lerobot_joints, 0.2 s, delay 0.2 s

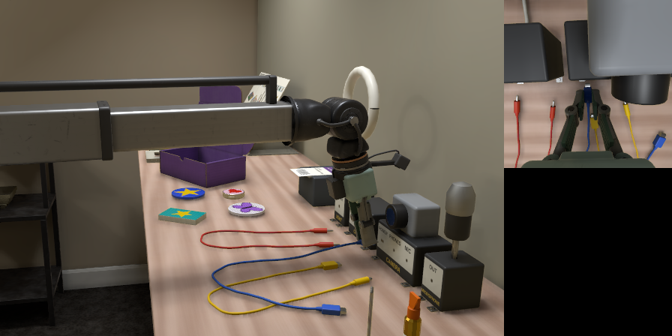R joints -5 91 237 268 -2 -76 5, 1070 87 54, 26 0 -97, 0 -100 0, 12. Torso joints 574. Base. Camera 656 -770 408, 22 95 -24, 98 -22 1
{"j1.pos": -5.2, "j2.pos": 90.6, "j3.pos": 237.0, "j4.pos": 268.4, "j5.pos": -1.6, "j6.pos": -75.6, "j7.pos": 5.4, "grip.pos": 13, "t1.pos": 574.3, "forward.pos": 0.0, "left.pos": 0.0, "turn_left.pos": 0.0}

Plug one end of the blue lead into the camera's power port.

{"j1.pos": -5.2, "j2.pos": 90.6, "j3.pos": 242.1, "j4.pos": 273.4, "j5.pos": -1.5, "j6.pos": -75.6, "j7.pos": 5.4, "grip.pos": 0, "t1.pos": 574.3, "forward.pos": 0.0, "left.pos": 0.0, "turn_left.pos": 0.0}
